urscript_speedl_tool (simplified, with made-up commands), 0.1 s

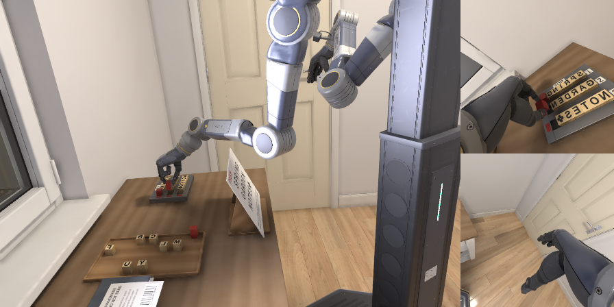R 327 216 1304, 0 100 0, -46 0 89, 96, tips 15 -12 123, 21 106 124, 4 106 125, -13 107 122, -28 104 102. L -271 478 1084, -16 99 1, 99 16 -3, 6, tips 15 -31 124, 16 -60 125, 7 -45 63, -10 -42 56, -22 -41 51. Base. Camera 550, -4 34 94, 99 10 0

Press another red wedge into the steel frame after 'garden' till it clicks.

right: speedl(in_tool([0.000, 0.000, 0.000, 0.00, 0.00, 0.00]), a=5)
right: rq_move(0)
right: set_thumb([0.000, 0.000, 0.000])
right: set_index([0.000, 0.000, 0.000])
right: set_middle([0.000, 0.000, 0.000])
right: set_ring([0.000, 0.000, 0.000])
right: set_little([0.000, 0.000, 0.000])
left: speedl(in_tool([0.000, -0.007, 0.032, 0.00, 0.00, 0.00]), a=5)
left: rq_move(255)
left: set_thumb([0.000, 0.000, 0.000])
left: set_index([0.000, 0.000, 0.000])
left: set_middle([0.000, 0.000, 0.000])
left: set_ring([0.000, 0.000, 0.000])
left: set_little([0.000, 0.000, 0.000])
set_base([0.000, 0.000, 0.00])
